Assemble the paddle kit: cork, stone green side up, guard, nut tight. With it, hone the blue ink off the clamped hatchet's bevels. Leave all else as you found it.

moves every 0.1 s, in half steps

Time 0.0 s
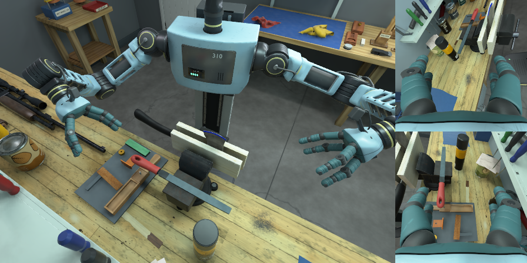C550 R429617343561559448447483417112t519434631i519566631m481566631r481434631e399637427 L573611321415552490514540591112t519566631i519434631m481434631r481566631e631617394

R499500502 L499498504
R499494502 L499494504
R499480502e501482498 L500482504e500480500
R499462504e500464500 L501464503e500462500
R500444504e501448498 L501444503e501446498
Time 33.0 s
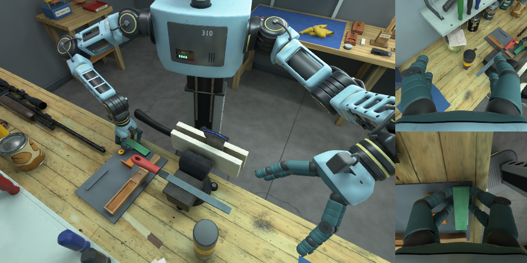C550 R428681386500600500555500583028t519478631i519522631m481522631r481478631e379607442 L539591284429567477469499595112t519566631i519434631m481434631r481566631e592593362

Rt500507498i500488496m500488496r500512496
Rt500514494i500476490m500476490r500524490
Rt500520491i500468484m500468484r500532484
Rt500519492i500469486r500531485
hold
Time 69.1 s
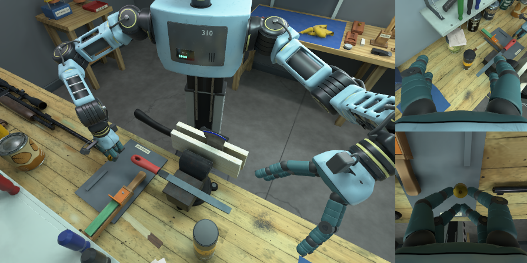C550 R419669360500600501415500552021t519481631i519517631m481505631r481493631e382608427 L539591284429567477469499595112t519566631i519434631m481434631r481566631e592592362

R516498386
R546498396
R571498408
R581498421
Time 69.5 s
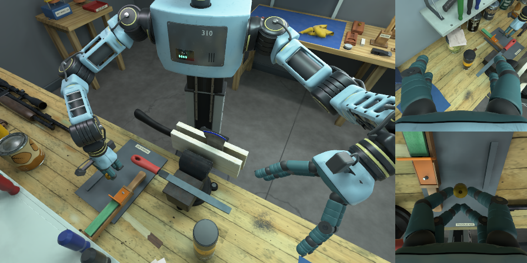C550 R424669342501600500415500552021t519481631i519517631m481505631r481493631e391613412 L539591284429567477469500595112t519566631i519434631m481434631r481566631e593592362

R579500432
R559508450
R541516469
R519516486498500499500
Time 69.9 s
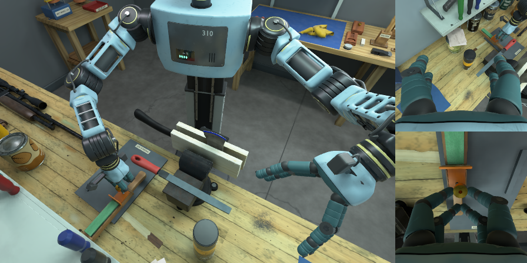C550 R435670332500600500415500552021t519481631i519517631m481505631r481493631e401614401 L539591284429567477469499595112t519566631i519434631m481434631r481566631e593593362

hold
R502502501
hold
hold
hold
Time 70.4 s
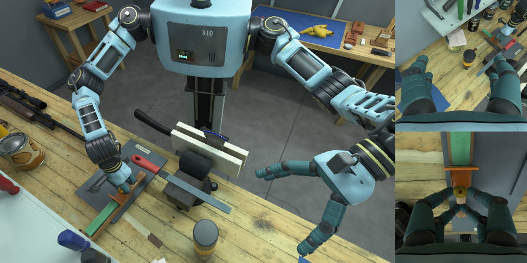C550 R436671331501600500415501552021t519481631i519517631m481505631r481493631e402615401 L539591284429567477469499595112t519566631i519434631m481434631r481566631e593593362

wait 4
R497500503498500499500
R497502503496500499500
R497504503
R497504503
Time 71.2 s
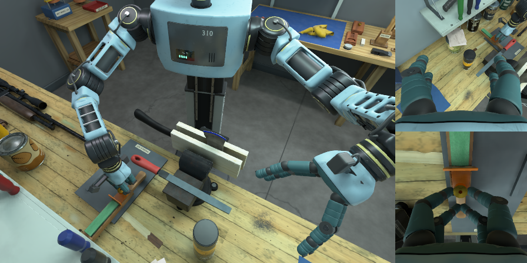C550 R436671331501600498415502552021t519481631i519517631m481505631r481493631e401615401 L539591284429567477469499595112t519566631i519434631m481434631r481566631e593593362

R499506504
R499506502
R501506503
R499506502
